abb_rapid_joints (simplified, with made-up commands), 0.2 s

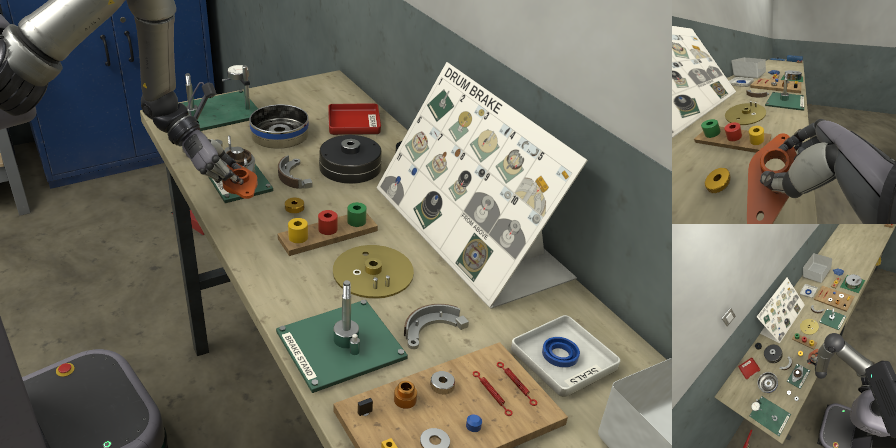R joints 131 10 7 132 70 66 54, 408 -287 112, 64 -28 -72, -40 -92 0, 20, tips 13 17 104, 12 61 105, 5 38 53, -8 36 47. Torso joints 835. Base. Camera -157 -1414 898, 47 66 -59, 82 -58 0
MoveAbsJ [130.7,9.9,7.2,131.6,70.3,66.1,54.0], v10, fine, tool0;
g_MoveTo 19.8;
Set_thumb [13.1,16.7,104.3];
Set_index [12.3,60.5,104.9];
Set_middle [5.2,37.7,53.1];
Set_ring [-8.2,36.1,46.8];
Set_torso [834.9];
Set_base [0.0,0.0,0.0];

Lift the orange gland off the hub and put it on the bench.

MoveAbsJ [118.8,10.5,4.8,126.2,64.9,66.7,61.4], v300, fine, tool0;
g_MoveTo 5.0;
Set_thumb [14.9,34.7,100.3];
Set_index [14.8,43.0,100.2];
Set_middle [5.2,37.7,53.0];
Set_ring [-8.2,36.1,46.7];
Set_base [-0.1,-0.1,0.0];
